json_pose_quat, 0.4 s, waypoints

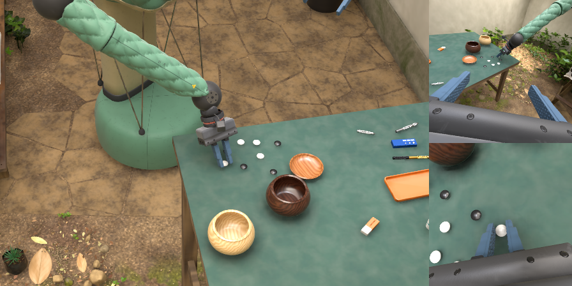R 811 -474 16, 53 -16 -83, -29 -96 0, 21. L 740 66 269, 11 -94 -34, -99 -11 -4, 110. Camera 1616 -1513 1499, -43 53 -73, 75 66 4
{"right": {"position": [0.811, -0.474, 0.016], "rotation": [0.043, 0.947, -0.140, 0.285], "gripper": 0.021}, "left": {"position": [0.740, 0.066, 0.269], "rotation": [0.372, 0.600, -0.555, 0.440], "gripper": 0.110}}

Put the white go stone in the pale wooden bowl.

{"right": {"position": [0.824, -0.487, 0.053], "gripper": 0.018}, "left": {"rotation": [0.372, 0.599, -0.555, 0.440]}}
